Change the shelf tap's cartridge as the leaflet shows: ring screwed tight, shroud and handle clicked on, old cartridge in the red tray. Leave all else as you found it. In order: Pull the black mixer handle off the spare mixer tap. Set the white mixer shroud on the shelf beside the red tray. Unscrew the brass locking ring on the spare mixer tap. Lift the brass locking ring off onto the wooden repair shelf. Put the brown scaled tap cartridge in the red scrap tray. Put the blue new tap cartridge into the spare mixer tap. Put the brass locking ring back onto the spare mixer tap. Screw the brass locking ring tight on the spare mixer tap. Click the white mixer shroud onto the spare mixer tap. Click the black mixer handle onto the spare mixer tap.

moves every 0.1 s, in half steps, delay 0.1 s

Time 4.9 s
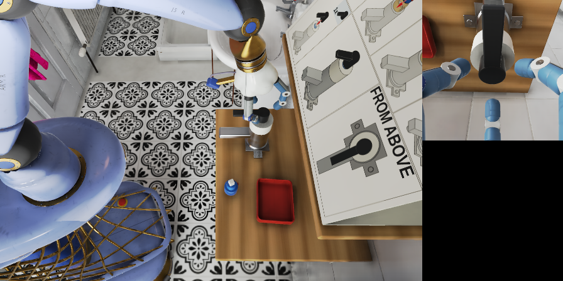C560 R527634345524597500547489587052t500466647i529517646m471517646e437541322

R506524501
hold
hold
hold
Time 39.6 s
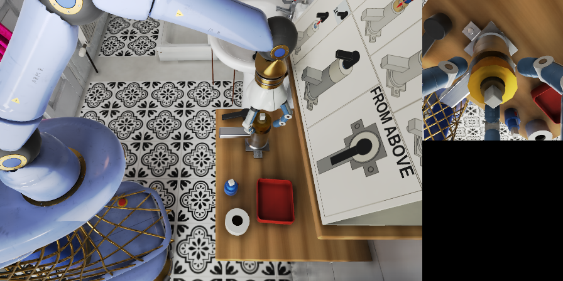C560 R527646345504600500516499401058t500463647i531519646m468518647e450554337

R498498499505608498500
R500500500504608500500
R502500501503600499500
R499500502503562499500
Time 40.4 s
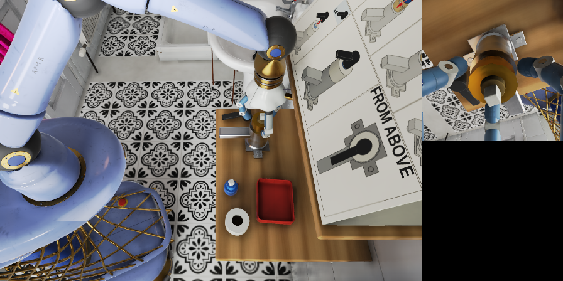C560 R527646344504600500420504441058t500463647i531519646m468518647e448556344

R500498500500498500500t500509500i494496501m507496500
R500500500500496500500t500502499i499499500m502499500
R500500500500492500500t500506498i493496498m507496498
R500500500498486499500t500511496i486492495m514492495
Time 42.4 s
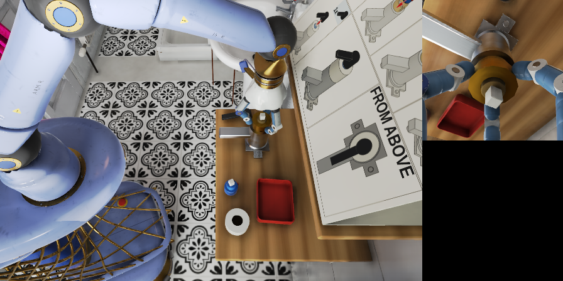C560 R527645344504600500599496511044t500471646i526516646m473515646e452552327

R502500501496390498500
R502500501496390498500
R501500503496392500500
R501500503496392500500
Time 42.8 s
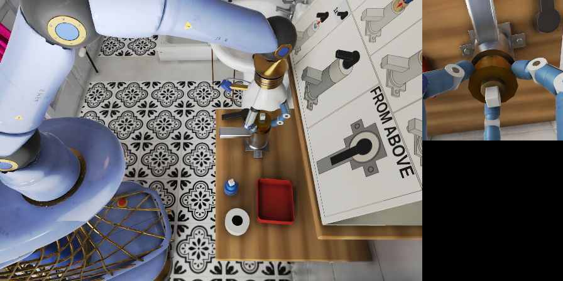C560 R527645344504600500558498581044t500470646i526515646m474515646e453552322

R499500502497390501500
R499500502497390501500
R499498502497392501500
R500498500496392500500
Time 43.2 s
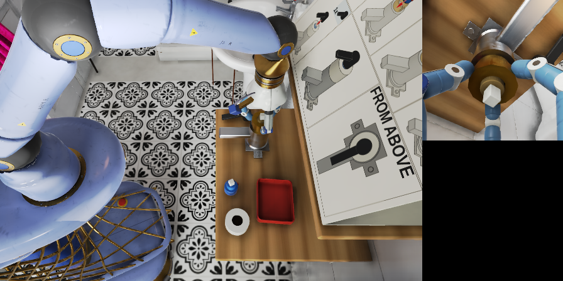C560 R527645344504600500480501598044t500470646i527515646m474515646e455553317

R500498500496392500500
R498496499497398501500i482491493m517489492
R500496500500436500500
hold
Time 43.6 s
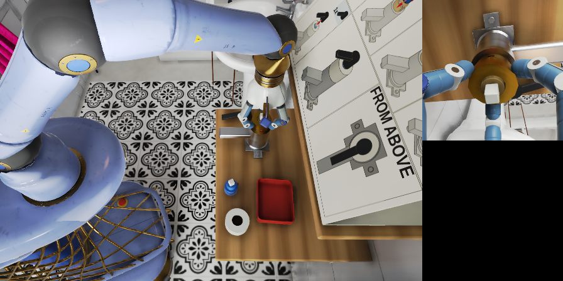C560 R527645344504600500416503553044t500470646i527515646m475515646e456554312

hold
hold
R497494501500508491500
R497486501500516485500
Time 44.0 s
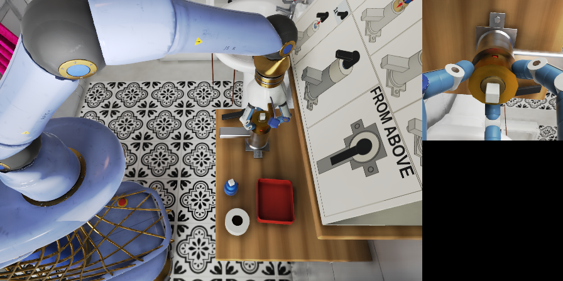C560 R527645345504600500411504545044t500470646i526515646m474515646e456554311

R497474501501518487500
R498466499501516492500
R499460497501510492500
R495458496500504491500m517488492
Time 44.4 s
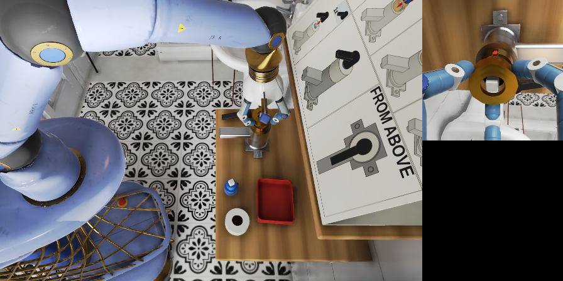C560 R527640345513599500418511555044t500470646i526515646m474515646e450549312

R477462477498498479500
R459474455499494469500
R445512441500492476500
R446556439498492495500
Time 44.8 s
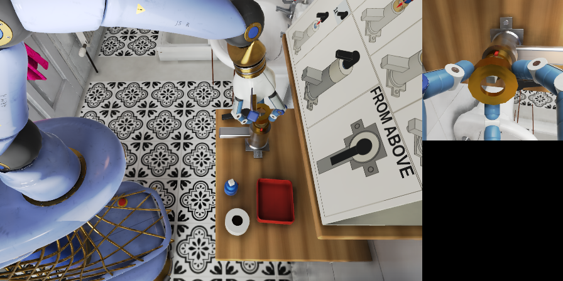C560 R523632340528596500420524555044t500470646i526515646m474514646e437540310

R460586447497494516500
R469596458500496530500
R476602465500496535500
R482600472499496532500
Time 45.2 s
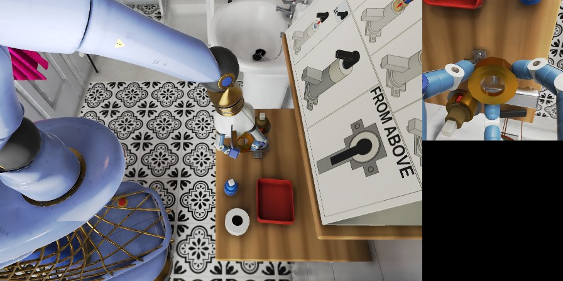C560 R514649328521598501416518551044t500470646i526515646m474514646e438541305

R488584482499498522500
R493562490500500511500
R497538497
R498520499
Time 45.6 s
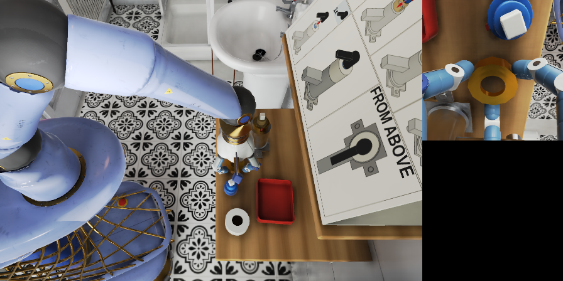C560 R511667323504600500413504550044t500470646i526515646m474514646e451550302

hold
R500502500
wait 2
Rt500508498i492495498m509494497
R500500500t500501500i499500500m501500500
Rt500499500i501500500m499500500
Rt500499500i501501500m499501500
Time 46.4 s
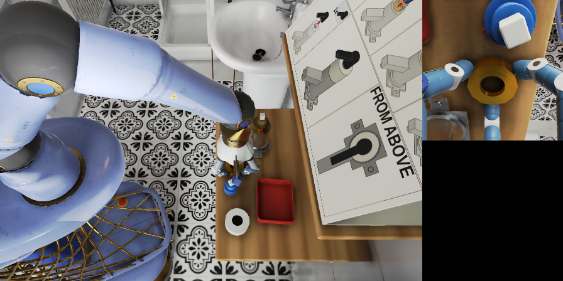C560 R511669323504600500413504549046t500469647i527516646m473515646e452551302

R500500500t500498500i502501500m499501500
Rt500498500i502501500m498501500
Rt500493500i507504501m493505500
Ri509505501m492505500
Ri509505501m492506500
Ri508505501m496503500
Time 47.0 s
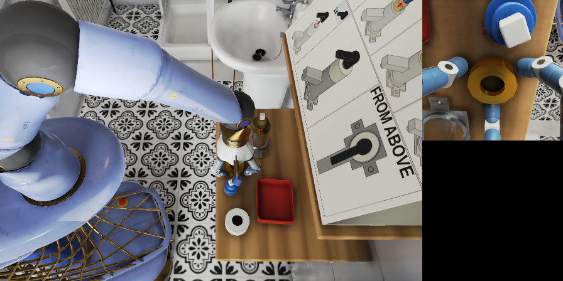C560 R511669323504600500413504550058t500462647i531518646m467518646e452551302

R499494502t500501500i506503501m498502500
R500474504501502498500m499501500
R502448505501510494500i499499500
R508420512502528486500i496497500m501499500
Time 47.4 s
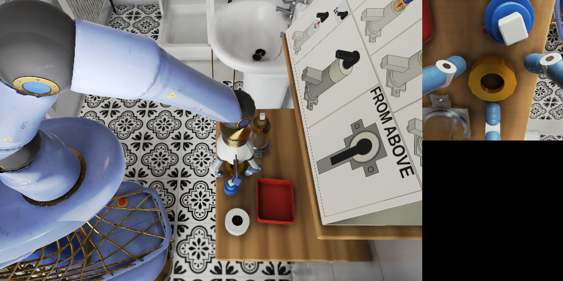C560 R511667323505600500414504550067t500461647i538522647m465521646e451550302

R514400522503546477500i495497500m502499500
R519392530509562469500
R526398536515574465500
R530412540523582473500m501499500
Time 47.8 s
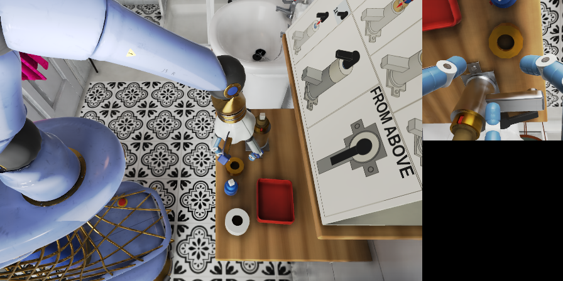C560 R514647328521598500436514575062t500462647i534519647m466520646e437540307

R533430543527586484500
R536460542529588500500
R539490541527588514500
R539522539523584523500
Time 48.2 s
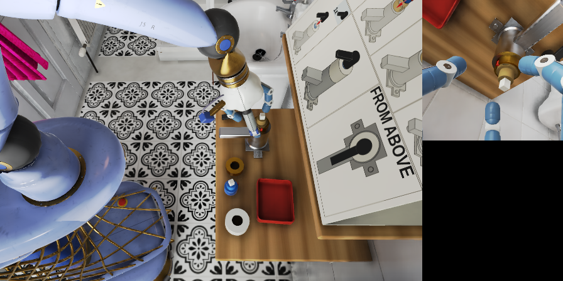C560 R521632337533595500496501600061t500462647i533519647m467519646e431537314

R532544536518572523500
R521554522511546516500
R509548509506520507500
R502526501502506501500
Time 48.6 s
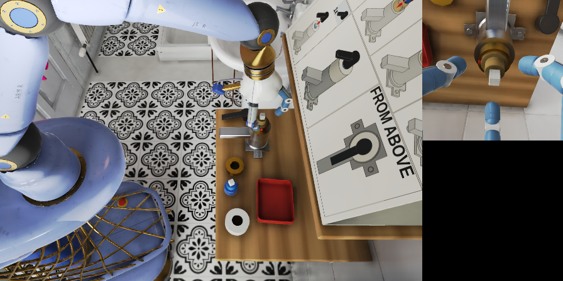C560 R527639344516599500546493588061t500462647i533519647m467519646e446546320

R498508499500502500500
hold
hold
Rt500503500i497498500m502499500
R502500501t500509500i492496500m507496500
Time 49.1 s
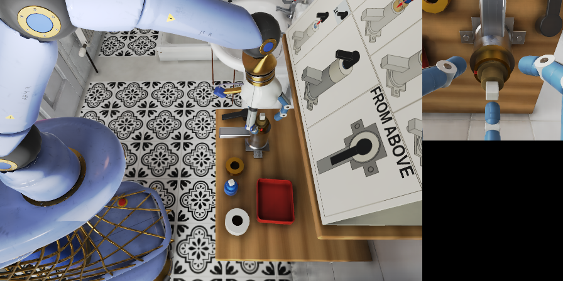C560 R527643345515599500549492587061t500462647i533519647m467519646e447547320

Rt500512500i489494500m510494500
R500502500t500512500i489494500m510494500
Rt500512500i489494500m510494500
R501498498t500512500i489494500m510494500
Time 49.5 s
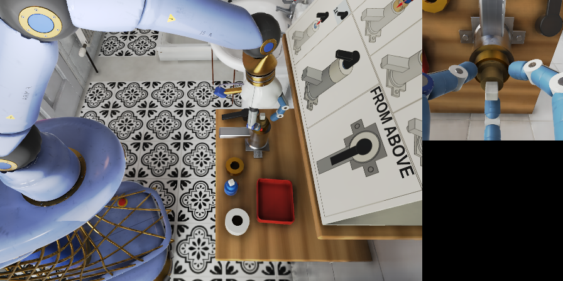C560 R527643345516599500549492587036t500475647i522513647m477513646e448548320

Rt500505500i495497500m510494500
R500500500t500503500i495497500m504498500
Ri497498498
R500498500t500508497i491495496m506497497
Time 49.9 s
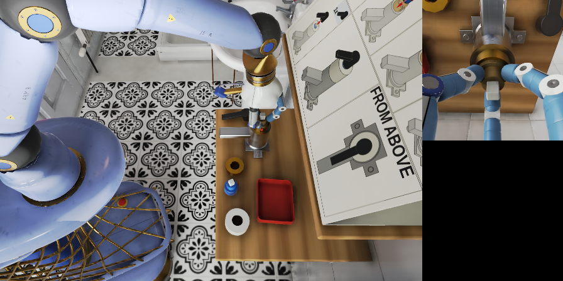C560 R527643345516599500549492587021t500482647i517509648m484509647e448548320

R500490500t500512494i486492492m513493493
R500478500t500511495m512493493
R500466500i487492493
R500460496500500496500
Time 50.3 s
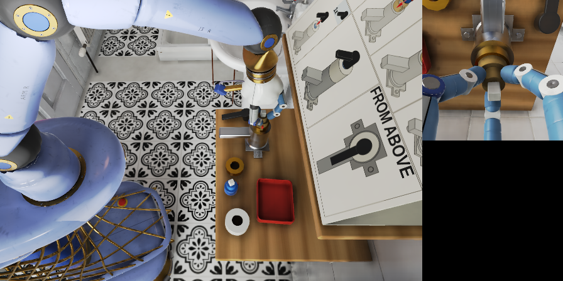C560 R527640345516599500549492587019t500484647i515509647m485509646e447547320

R501468468500500480500
R500480436499500462500t500511495i485491492m512492493
R499500410500498452500t500513494i484490491m514492492
R500518397500498456500i483489490m515491491
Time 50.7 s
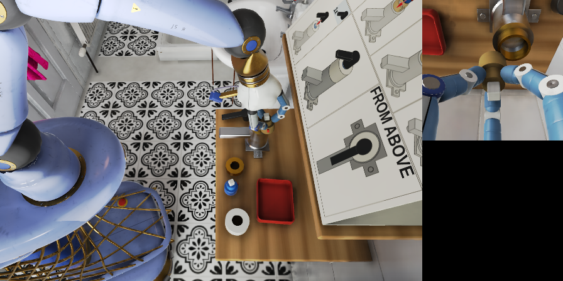C560 R528634335535594500546483587018t500484647i515509647m485509646e438541317

R504534392499500482500
R511544393500502511500m515491492
R514554399501500538500
R516558411501500551500
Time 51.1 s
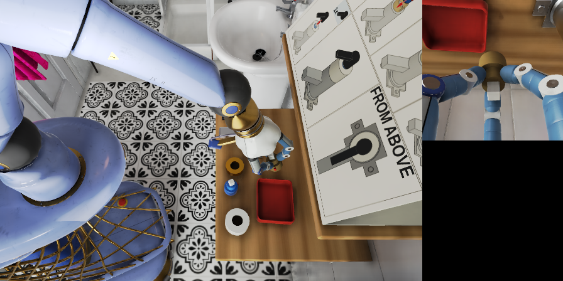C560 R530642312540592500545480587018t500484647i515509647m485508646e436539309

R511552435501500542500
R506542463499500526500
R501522483499500513500
hold
